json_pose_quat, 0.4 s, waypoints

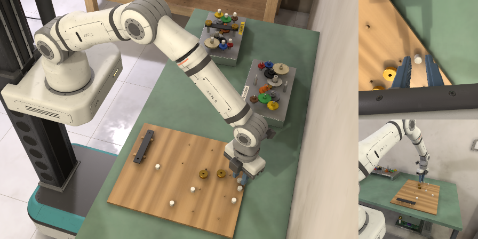R 687 -160 884, 0 1 -100, 86 -51 0, 22. Base. Camera 714 -822 1893, -20 62 -76, 95 31 0
{"arm": {"position": [0.687, -0.160, 0.884], "rotation": [0.004, -0.868, -0.497, -0.002], "gripper": 0.022}, "base": [0.000, 0.000, 0.000]}

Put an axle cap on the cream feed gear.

{"arm": {"position": [0.687, -0.160, 0.877], "rotation": [0.003, -0.868, -0.497, -0.002]}}
